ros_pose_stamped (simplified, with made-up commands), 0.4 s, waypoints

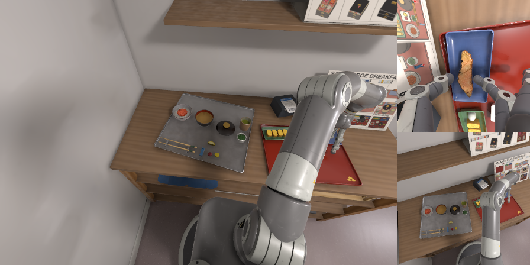R 645 -386 49, 10 0 -99, -99 4 -10, 44, tips 0 -35 176, 30 125 157, 0 33 178, -30 124 157. Base. Camera 11 170 766, 56 11 -82, 19 -98 0
pose: {position: {x: 0.6447, y: -0.3858, z: 0.0490}, orientation: {x: -0.693, y: 0.720, z: -0.038, w: 0.036}}
gripper: {position: 0.0441}
thumb: {thumb_x: 0.0000, thumb_y: -0.0348, thumb_z: 0.1760}
index: {index_x: 0.0303, index_y: 0.1246, index_z: 0.1568}
middle: {middle_x: 0.0000, middle_y: 0.0326, middle_z: 0.1779}
ring: {ring_x: -0.0303, ring_y: 0.1242, ring_z: 0.1572}
base: {forward: 0.0000, left: 0.0000, turn_left: 0.000}

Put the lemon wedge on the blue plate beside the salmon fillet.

pose: {position: {x: 0.6427, y: -0.3861, z: 0.0670}, orientation: {x: -0.692, y: 0.720, z: -0.038, w: 0.036}}
gripper: {position: 0.0434}
thumb: {thumb_x: 0.0000, thumb_y: -0.0347, thumb_z: 0.1761}
index: {index_x: 0.0303, index_y: 0.1241, index_z: 0.1569}
middle: {middle_x: 0.0000, middle_y: 0.0319, middle_z: 0.1778}
ring: {ring_x: -0.0303, ring_y: 0.1243, ring_z: 0.1570}
base: {forward: 0.0003, left: 0.0000, turn_left: 0.001}
